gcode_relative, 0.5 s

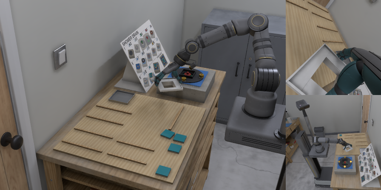R 496 -16 122, 0 0 -100, 85 53 0, 81, tips 12 -23 97, 18 98 98, 4 99 100. Base. Camera 79 1462 947, 30 -81 -50, -93 -36 2

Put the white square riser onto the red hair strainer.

G91 G1 X-20.9 Y-113.4 Z24.0 A0.1 B0.1 C-17.8 S80.6
